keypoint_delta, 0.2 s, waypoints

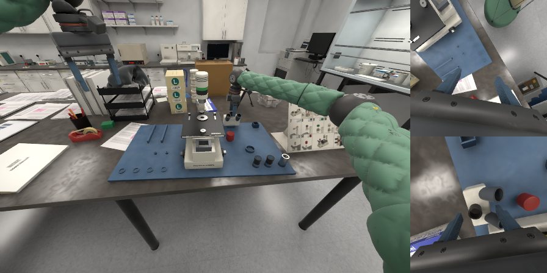R 178 403 804, 0 100 0, 4 0 -100, 74. L -305 118 420, 0 100 0, -67 0 -74, 76. Base. Head -1 36. Camera 1420, 0 60 80, 100 0 0

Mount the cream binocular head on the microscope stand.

R500522500 L500500500 B500500500
